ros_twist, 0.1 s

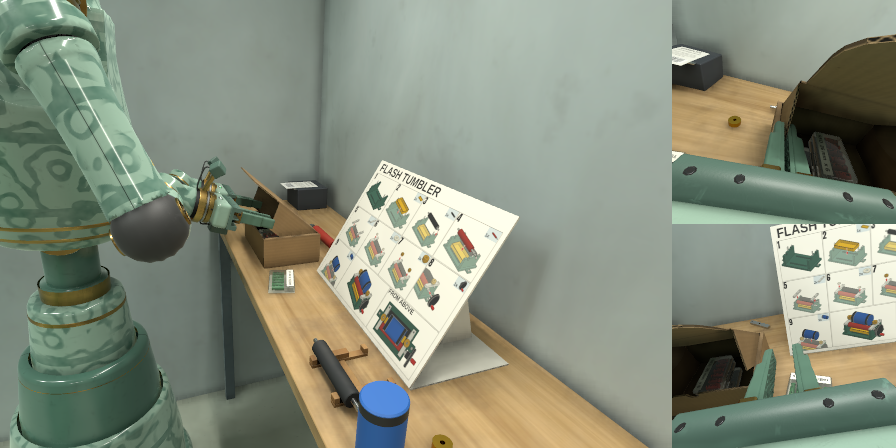R 378 -67 141, 95 1 -32, 3 -100 5, 22. L 418 195 100, 96 -1 -27, 0 -100 2, 2. Base. Camera 167 -911 442, 38 86 -33, 92 -39 5

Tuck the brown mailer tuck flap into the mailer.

right_twist: {linear: {x: -0.003, y: -0.019, z: 0.119}, angular: {x: -0.65, y: 0.66, z: 0.40}}
right_gripper: {position: 0.024}
left_twist: {linear: {x: 0.000, y: 0.000, z: 0.000}, angular: {x: 0.00, y: 0.00, z: 0.00}}
left_gripper: {position: 0.004}
cmd_vel: {linear: {x: 0.000, y: 0.000}, angular: {z: 0.00}}
